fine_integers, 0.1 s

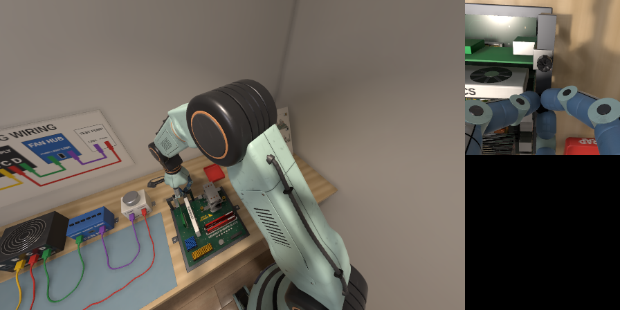R 471 189 109, 0 0 -100, 89 -45 0, 6, tips 0 -11 146, 10 1 145, -8 9 146. Base. Camera 43 172 696, 63 -33 -70, -47 -88 0
47115,18871,10931,-26775,-16416,41,600,0,-1105,14582,1047,134,14501,-752,857,14556,0,0,0

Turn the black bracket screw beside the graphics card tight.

47123,18873,11014,-29776,-9970,36,0,0,189,13884,-653,134,13701,248,-743,13656,13,1,-1
